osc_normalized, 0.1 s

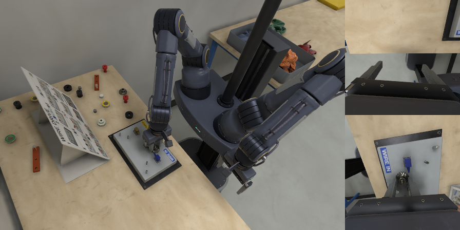R 396 43 915, 0 1 -100, 100 4 0, 30. L 241 331 994, 0 0 -100, 0 -100 0, 110. Base. Camera 726 474 1791, -43 -48 -77, -84 52 15

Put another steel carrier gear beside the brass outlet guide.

[-0.002, -0.028, 0.099, -0.001, 0.000, -0.007, 0.45, 0.000, 0.000, 0.000, 0.000, 0.000, 0.000, -1.00, 0.000, 0.000, 0.000]
